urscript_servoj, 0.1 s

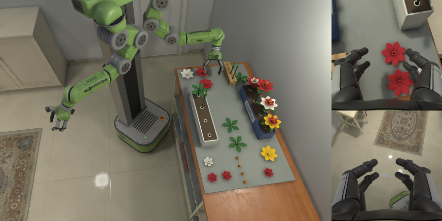R joints 96 -57 96 61 5 -78 138, -27 -632 215, -31 -54 -78, -87 50 0, 40, tips 18 -28 146, 18 28 147, -18 28 147, -18 -28 147. L joints 38 -22 59 60 78 -123 42, 449 307 117, 30 -48 -82, -85 -52 0, 84, tips 18 50 147, 18 -50 147, -18 -50 147, -18 50 146. Torso joints 844. Base. Camera 791 -777 1314, -30 44 -85, 81 58 2
servoj([1.6686, -0.9884, 1.6801, 1.0649, 0.0955, -1.3563, 2.4167]) # right
rq_move(174) # right
set_thumb([0.018, -0.028, 0.146]) # right
set_index([0.018, 0.028, 0.147]) # right
set_middle([-0.018, 0.028, 0.147]) # right
set_ring([-0.018, -0.028, 0.147]) # right
servoj([0.6650, -0.3923, 1.0383, 1.0503, 1.3564, -2.1551, 0.7263]) # left
rq_move(85) # left
set_thumb([0.018, 0.050, 0.147]) # left
set_index([0.018, -0.050, 0.147]) # left
set_middle([-0.018, -0.050, 0.147]) # left
set_ring([-0.018, 0.050, 0.146]) # left
set_torso([0.844])
set_base([0.000, 0.000, 0.0000])

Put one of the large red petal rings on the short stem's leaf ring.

servoj([0.7643, -0.3798, 1.0161, 0.9955, 1.4088, -2.2857, 0.5859]) # left
set_base([0.000, 0.000, -0.0001])
